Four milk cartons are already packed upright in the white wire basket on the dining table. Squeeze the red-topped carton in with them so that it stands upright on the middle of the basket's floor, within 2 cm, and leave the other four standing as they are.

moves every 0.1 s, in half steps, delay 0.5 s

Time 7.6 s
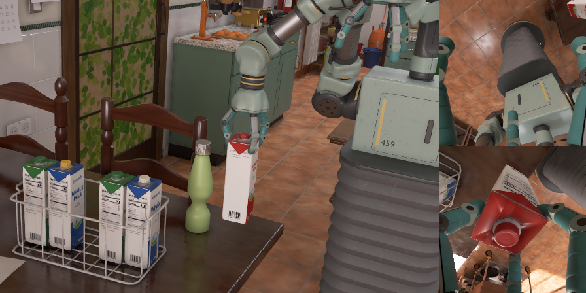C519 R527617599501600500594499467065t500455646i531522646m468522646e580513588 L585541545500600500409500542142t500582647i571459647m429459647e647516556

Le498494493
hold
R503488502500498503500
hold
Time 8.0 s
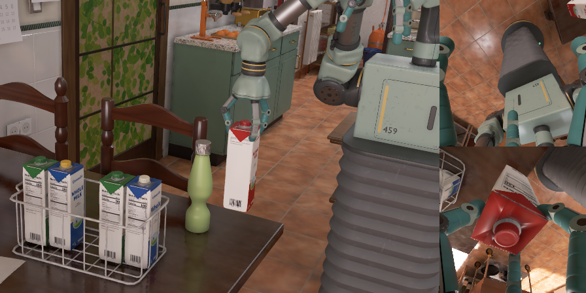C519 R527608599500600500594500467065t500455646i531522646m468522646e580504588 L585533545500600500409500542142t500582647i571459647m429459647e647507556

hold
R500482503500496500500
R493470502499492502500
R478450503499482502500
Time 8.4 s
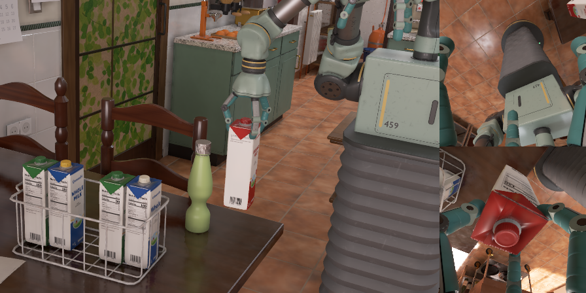C519 R527608599501600500594499467065t500455646i531522646m468522646e578501588 L585532545500600500409500542142t500582647i571459647m429459647e648503554

R466434505499474504500
R450424507499466504500
R440420510498460506500e479486532
R431424508499456504500e465492526
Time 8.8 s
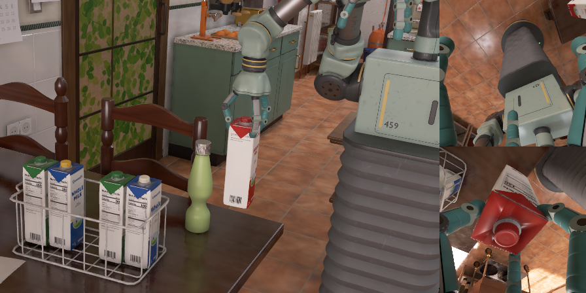C519 R526606599500600500595500469065t500455646i531522646m468522646e579501588 L585531545500600500409500542142t500582647i571459647m429459647e648503554

R427434510498456506500e458500513
R424448508498456506500e447508507
R423456509498456506500e440508513
R420466510498456506500e430506530
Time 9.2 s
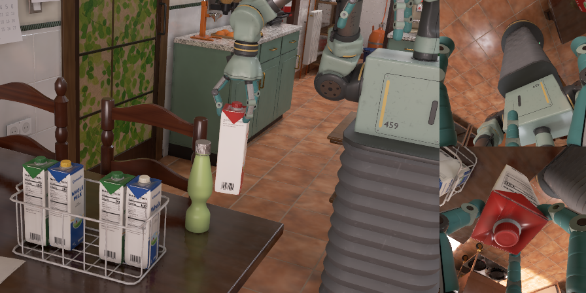C519 R519596599498600499599501486065t500455646i531522646m468522646e579498594 L585531545500600500409500542142t500582647i571459647m429459647e648503554

R417472510498456506500e424508531
R413482512498456506500e418516526
R409486511498456506500
R406490512498456506500
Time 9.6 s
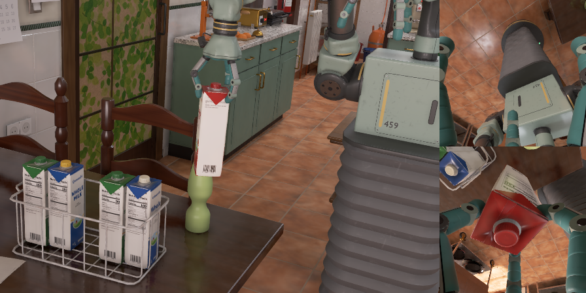C519 R504586601497600497599504515065t500455646i531522646m468522646e572497598 L585531545500600500409500542142t500582647i571459647m429459647e648503554

R407490510497456508500
R407490510497456508500
R409488511495458506500e411544535
R409488511496458505500e410554527
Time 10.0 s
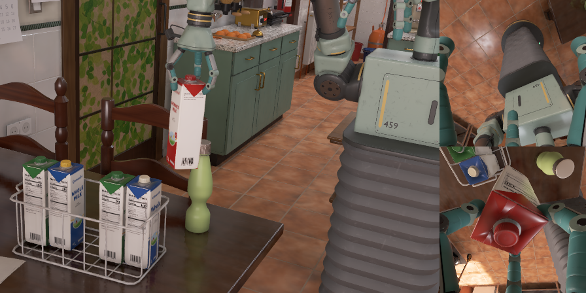C519 R487583602496600495590506542065t500455646i531522646m468522646e558498603 L585531545500600500409500542142t500582647i571459647m429459647e648503554

R407488510498456506500
R406488509498456506500
R407488510497456508500
R416488512495460506500e409594524
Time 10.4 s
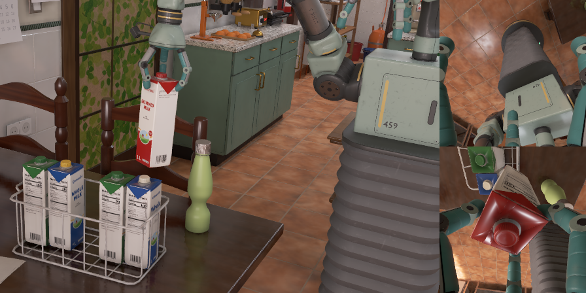C519 R469583604495600492575509566065t500455646i531522646m468522646e543502611 L584531545500600500409500542142t500582647i571459647m429459647e648503554

R427486510495466506500e417600517
R450486507496476505500
R472486504496484505500
R492488501498492503500
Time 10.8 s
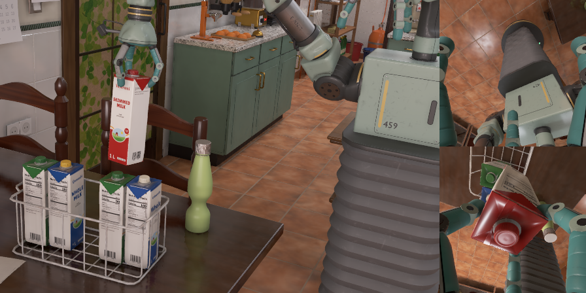C519 R451583606496599490553511584065t500455646i531522646m468522646e526513617 L584531545500600500409500542142t500582647i571459647m429459647e648503554

hold
R509488502
R510488503499500502500
hold
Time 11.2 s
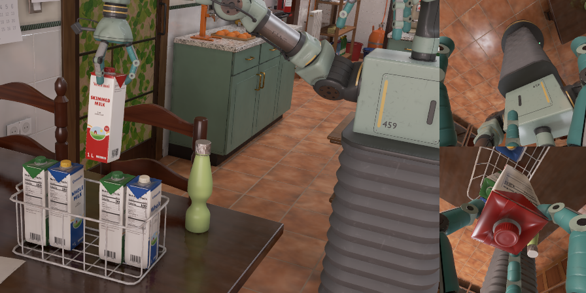C519 R437583607496599488535513593065t500455646i531522646m468522646e512529621 L584531545500600500409500542142t500582647i571459647m429459647e649503554

R508492503
hold
hold
R510498500
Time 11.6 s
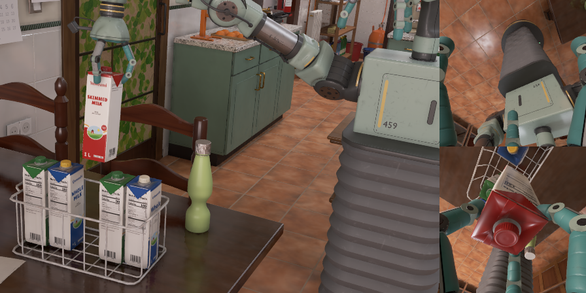C519 R436583607496599487533513594065t500455646i531522646m468522646e509533622 L585531545500600500409500542142t500582647i571459647m429459647e649503553

R511510498
R511528496e498510479
R509544494
R505562494
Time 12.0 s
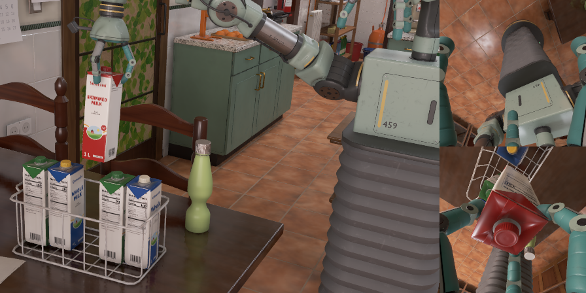C519 R435583607496599487532513594065t500455646i531522646m468522646e509533622 L584531545500600500409500542142t500582647i571459647m429459647e649503554

R504578491
R501592488
R501602488e479550472
R501604488
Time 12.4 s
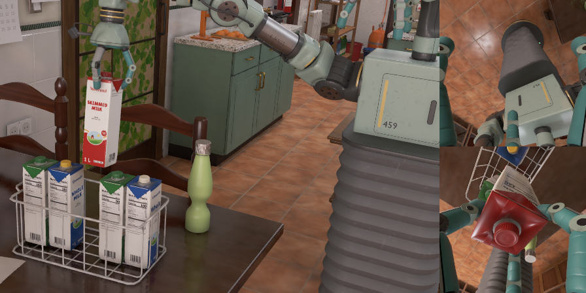C519 R436588606496599487532513594065t500455646i531522646m468522646e510533620 L585531545500600500409500542142t500582647i571459647m429459647e649503554

R502606487
R502602487e476574472
R501598488e477582470
R502580491e480580473
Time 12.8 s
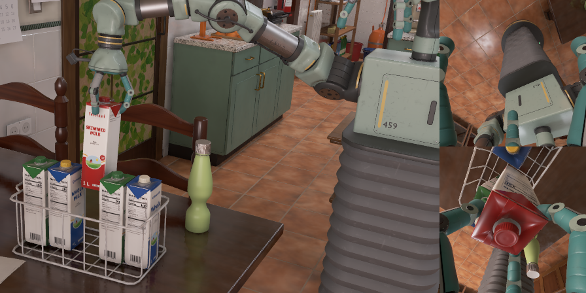C519 R435605604496599488532513594065t500455646i531522646m468522646e509536615 L584531545500600500409500542142t500582647i571459647m429459647e648503554

R503562492e486568479
R504542495e489558484 Le491504498
R504530498
R505518496
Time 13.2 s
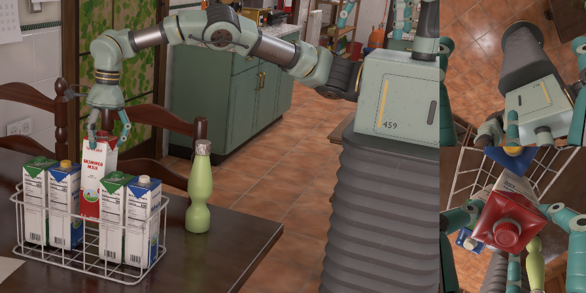C519 R434626601496599488533513594065t500455646i531522646m468522646e506546610 L584531545500600500409500542142t500582647i571459647m429459647e649503554

R507514498
R504504501 L508500503
hold
hold
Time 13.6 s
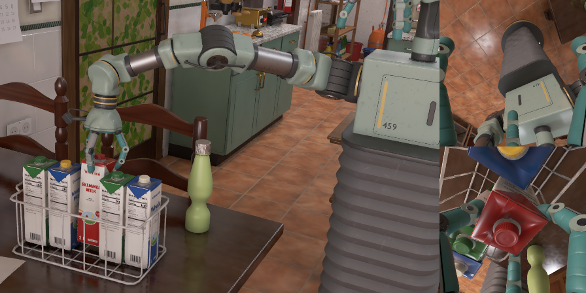C519 R433640600496599488533513594065t500455646i531522646m468522646e504558605 L584531545500600500409500542142t500582647i571459647m429459647e648504554

hold
hold
hold
R509488502497500500500
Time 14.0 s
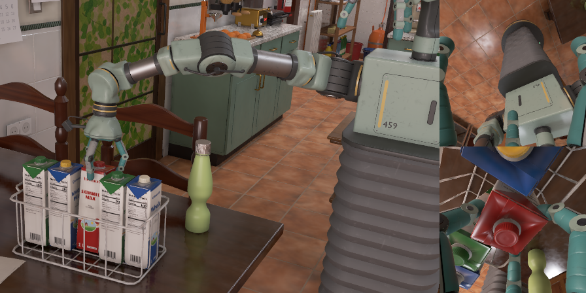C519 R433644599496599487532513594065t500455646i531522646m468522645e504561604 L585531545500600500409500542142t500582647i571459647m429459647e649503553

hold
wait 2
R507490500t500522495i480485492m520484492
R506492499t500517496i486488495m514488495
R504492495t500513498i490491497m510490497
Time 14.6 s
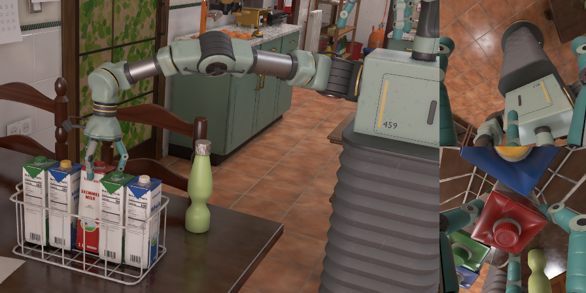C519 R433644599496599487533514594065t500455646i531522646m468522645e504561604 L584531545500600500409500542142t500582647i571459647m429459647e649503554

R502492491496500502500t500510498i493492498m507492498
R501492486t500509499i496494499m504493499e495524496
R499494484493500502500t500508499i497495499m503495499e498524496
R501494486t500507499i498496499m502495500
R500502490t500505499i499497499m501497499
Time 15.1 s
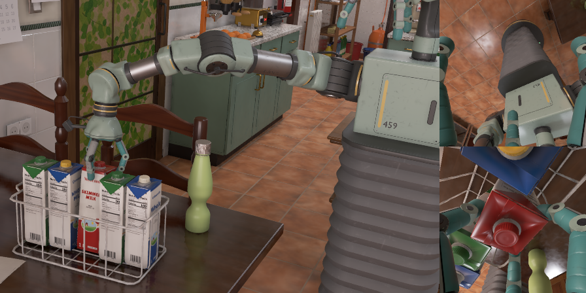C519 R434644599496599487532514594066t500454646i531522646m468522646e504561604 L585531545500600500409500542142t500582647i571459647m429459647e649503554

R502502491t500502500i499499500m501499500
R500500493t500499500i501500500m499500500
R502498494497500500500t500498500i502501500m498501500
R502496494t500497500i503502500m497502500
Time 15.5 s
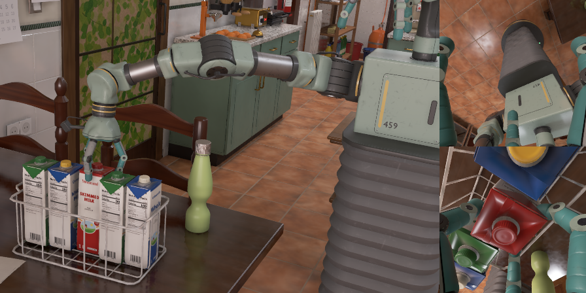C519 R433644596495599485532516593067t500453647i532522646m467522646e504563603 L585531545500600500409500542142t500582647i571459647m429459647e648503554

Rt500496499i506504500m494504500
R504492501499500502500t500489500i514507501m486507501
Rt500492500m487505501
Rt500496500i510503500
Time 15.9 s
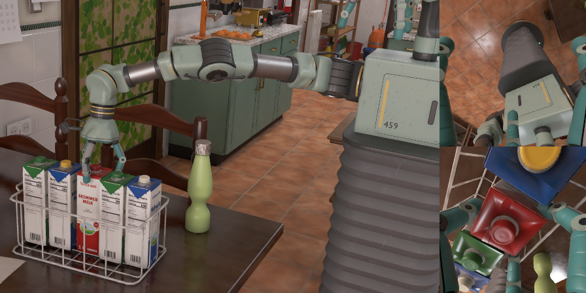C519 R432644594495599484532517593070t500451647i534522646m467522646e503565603 L585531545500600500409500542142t500582647i571459647m429459647e648503554

Rm495501500
Ri502500500
hold
hold
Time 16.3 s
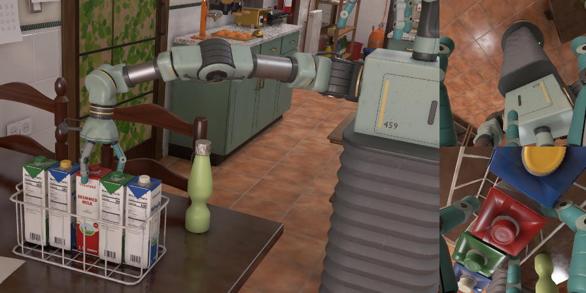C519 R432644593495598483532518593088t500444647i542527647m458527646e503565603 L585531545500600500409500542142t500582647i571459647m429459647e648503554

hold
R506486502
R508472503
R513448502
R519428504
R531408506
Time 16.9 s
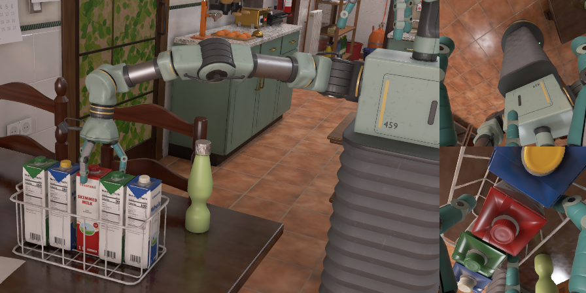C519 R432644593495598483532518593099t500443647i549529647m451529647e503565603 L585531545500600500409500542142t500582647i571459647m429459647e648503554

R540398510
R547400511
R546412512
R536436509
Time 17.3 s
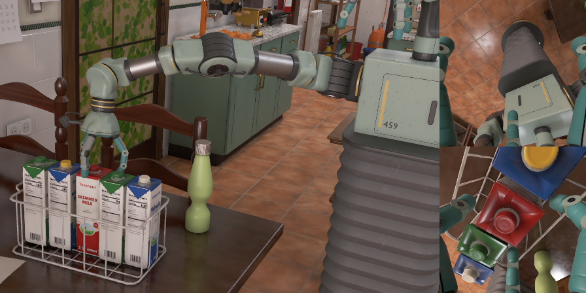C519 R433638594494598483532518593099t500443647i549529647m451529647e504562602 L585531545500600500409500542142t500582647i571459647m429459647e648503554

R522458507
R512478504
hold
hold
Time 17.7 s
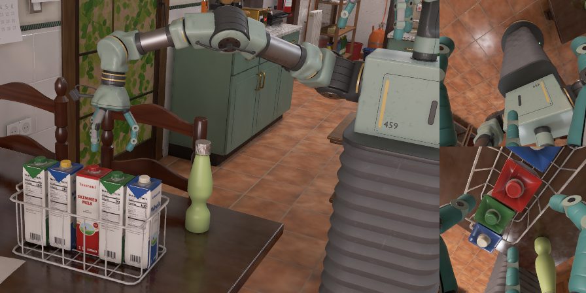C519 R439621595494598483532518593099t500443647i549529647m451529647e510546600 L585531545500600500409500542142t500582647i571459647m429459647e648503554

hold
hold
hold
hold
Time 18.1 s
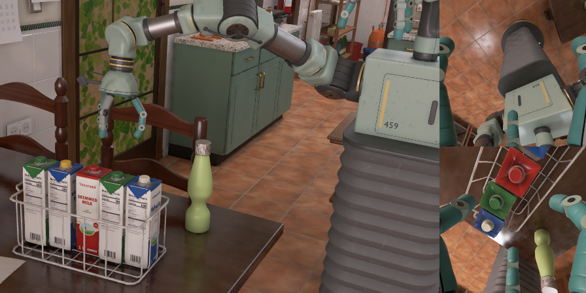C519 R443614596494598483532518593099t500443647i549529647m451529647e514538599 L585531545500600500409500542142t500582647i571459647m429459647e648503554

hold
hold
hold
hold
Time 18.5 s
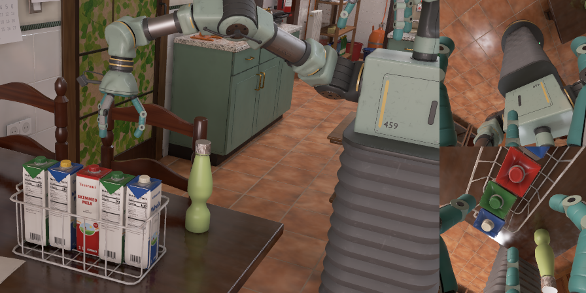C519 R443614596494598483532518593099t500443647i549529647m451529647e515538599 L585531545500600500409500542142t500582647i571459647m429459647e648503554

hold
hold
hold
hold
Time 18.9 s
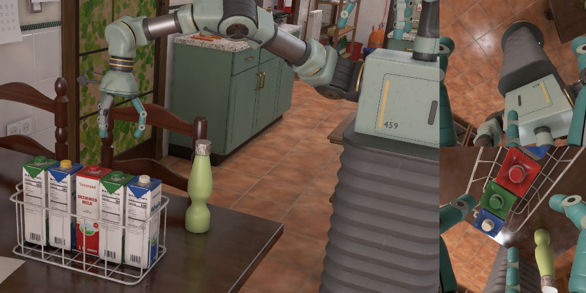C519 R443614596495598483532518593099t500443647i549529647m451529647e515538599 L585531545500600500409500542142t500582647i571459647m429459647e648503554

hold
hold
hold
hold
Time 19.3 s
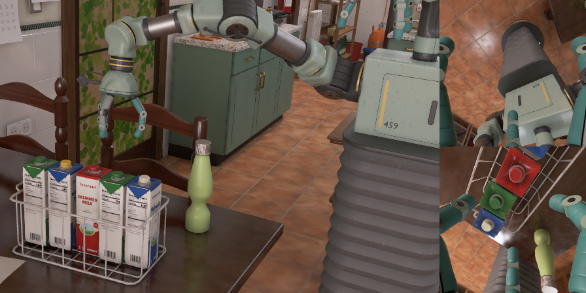C519 R443614596495598483532518593099t500443647i549529647m451529647e515538599 L585531545500600500409500542142t500582647i571459647m429459647e648503554

done
